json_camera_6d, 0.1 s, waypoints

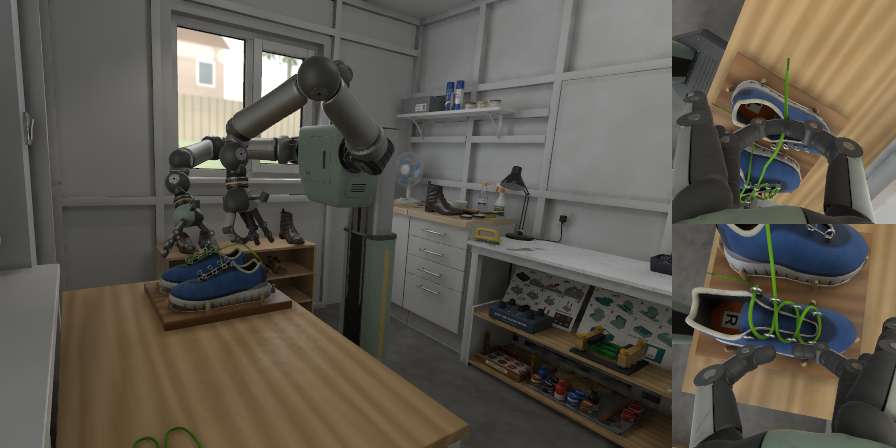R -426 77 1232, 36 90 -24, -70 9 -71, 16, tips 0 -18 129, 23 103 129, 0 16 131, -23 95 135. L -248 52 1069, 10 99 2, -50 7 -86, 0, tips 0 8 130, 23 -89 140, 0 -5 132, -23 -80 145. Base. Camera 1216, 5 -98 -17
{"right": {"position": [-0.426, 0.077, 1.232], "rotation": [0.621, -0.426, -0.659, -0.695, 0.090, -0.713], "gripper": 0.016, "thumb": [0.000, -0.018, 0.129], "index": [0.023, 0.103, 0.129], "middle": [0.000, 0.016, 0.131], "ring": [-0.023, 0.095, 0.135]}, "left": {"position": [-0.248, 0.052, 1.069], "rotation": [0.857, -0.079, -0.509, -0.505, 0.066, -0.861], "gripper": 0.000, "thumb": [0.000, 0.008, 0.130], "index": [0.023, -0.089, 0.140], "middle": [0.000, -0.005, 0.132], "ring": [-0.023, -0.080, 0.145]}, "base": [0.000, 0.000, 0.000]}

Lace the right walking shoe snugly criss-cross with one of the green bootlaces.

{"right": {"position": [-0.428, 0.073, 1.234], "rotation": [0.687, -0.404, -0.604, -0.635, 0.072, -0.769], "gripper": 0.015, "thumb": [0.000, -0.018, 0.129], "index": [0.023, 0.102, 0.130], "middle": [0.000, 0.017, 0.131], "ring": [-0.023, 0.100, 0.132]}, "left": {"position": [-0.244, 0.051, 1.064], "rotation": [0.858, -0.078, -0.507, -0.503, 0.066, -0.862], "gripper": 0.000, "thumb": [0.000, -0.002, 0.123], "index": [0.023, -0.089, 0.140], "middle": [0.000, 0.012, 0.120], "ring": [-0.023, -0.080, 0.145]}, "base": [0.000, 0.000, 0.000]}
